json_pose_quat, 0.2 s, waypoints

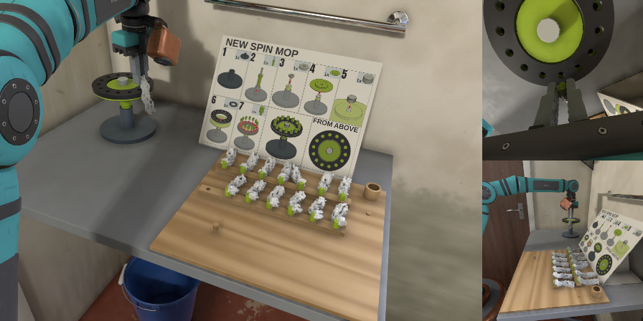R 839 169 179, 0 0 -100, 95 -32 0, 13. Camera 53 -305 545, 80 20 -56, 28 -96 7
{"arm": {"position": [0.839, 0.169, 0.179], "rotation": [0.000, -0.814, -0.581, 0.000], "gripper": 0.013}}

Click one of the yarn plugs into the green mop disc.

{"arm": {"position": [0.840, 0.174, 0.179], "rotation": [0.001, -0.813, -0.582, -0.001], "gripper": 0.000}}
